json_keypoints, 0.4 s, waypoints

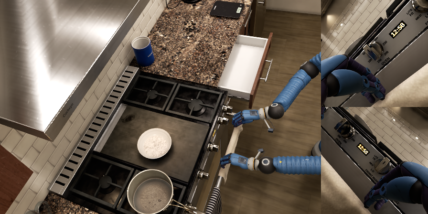R 896 -257 789, 56 -26 -79, 71 -33 62, 0, tips 11 37 143, 16 45 143, 6 45 142, -11 42 137. L 1068 -78 788, 48 -40 -78, -61 49 -62, 0, tips 12 -39 143, 19 -45 143, 5 -45 143, -10 -42 138. Camera 1418 565 2310, -9 -61 -79, -92 36 -17
{"right": {"points": [828.2, -226.1, 883.1, 888.5, -253.7, 782.6, 902.8, -260.4, 795.0], "thumb": [11.2, 37.1, 143.0], "index": [15.7, 44.9, 143.1], "middle": [5.6, 45.1, 142.2], "ring": [-10.7, 42.0, 137.1]}, "left": {"points": [1010.9, -30.8, 881.6, 1062.3, -73.3, 781.3, 1074.5, -83.1, 793.8], "thumb": [12.3, -38.6, 142.9], "index": [18.7, -45.0, 142.8], "middle": [5.2, -44.5, 142.8], "ring": [-10.5, -41.7, 137.6]}}

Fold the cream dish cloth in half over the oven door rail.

{"right": {"points": [828.9, -226.3, 892.1, 889.3, -253.9, 791.6, 903.6, -260.5, 804.0], "thumb": [16.7, 64.4, 138.5], "index": [18.8, 27.4, 134.4], "middle": [5.1, 36.4, 137.8], "ring": [-10.7, 41.9, 137.1]}, "left": {"points": [1010.0, -29.2, 890.1, 1061.4, -71.7, 789.9, 1073.7, -81.5, 802.3], "thumb": [17.3, -65.5, 137.5], "index": [18.6, -29.2, 134.5], "middle": [5.1, -34.5, 137.6]}}
